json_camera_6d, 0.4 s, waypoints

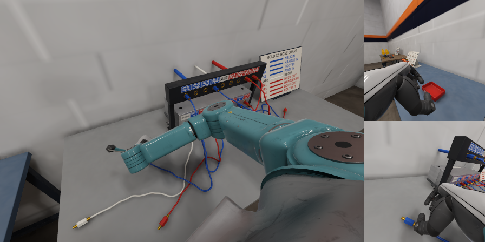R -188 128 671, -42 48 77, 41 -66 63, 14, tips 17 26 107, 18 68 107, 6 43 74. L -588 379 155, -29 9 95, 95 9 28, 17, tips 17 -25 106, 17 -70 107, 6 -44 74. Base. Head -42 42. Camera 1448, 0 -74 -67
{"right": {"position": [-0.188, 0.128, 0.671], "rotation": [-0.809, -0.582, -0.081, 0.409, -0.657, 0.634], "gripper": 0.014, "thumb": [0.017, 0.026, 0.107], "index": [0.018, 0.068, 0.107], "middle": [0.006, 0.043, 0.074]}, "left": {"position": [-0.588, 0.379, 0.155], "rotation": [0.055, -0.992, 0.114, 0.955, 0.086, 0.284], "gripper": 0.017, "thumb": [0.017, -0.025, 0.106], "index": [0.017, -0.070, 0.107], "middle": [0.006, -0.044, 0.074]}, "base": [0.000, 0.000, 0.000], "head": [-0.731, 0.734]}

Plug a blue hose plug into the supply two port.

{"right": {"position": [-0.194, 0.165, 0.699], "rotation": [-0.818, -0.572, -0.066, 0.416, -0.666, 0.620], "gripper": 0.015, "thumb": [0.017, 0.026, 0.107], "index": [0.018, 0.068, 0.107], "middle": [0.006, 0.043, 0.074]}, "left": {"position": [-0.587, 0.379, 0.155], "rotation": [0.056, -0.992, 0.114, 0.955, 0.087, 0.284], "gripper": 0.017, "thumb": [0.017, -0.025, 0.106], "index": [0.017, -0.070, 0.108], "middle": [0.006, -0.043, 0.074]}, "base": [0.000, 0.000, 0.000], "head": [-0.728, 0.734]}
